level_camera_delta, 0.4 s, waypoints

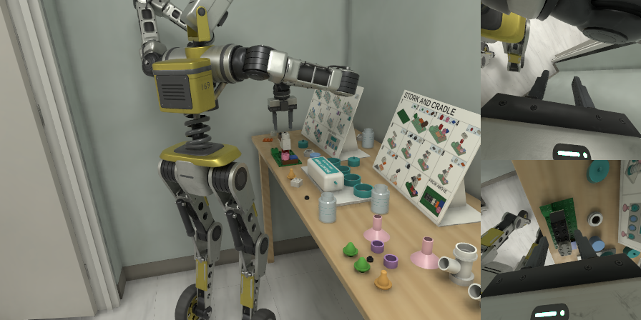R 142 414 1432, 0 100 3, 99 0 12, 52. L -260 200 1483, -58 78 -22, -74 -39 55, 46. Base. Camera 552, -3 36 93, 100 9 0

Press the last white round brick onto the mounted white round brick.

R500488500503501501500 L500500500 B500500500
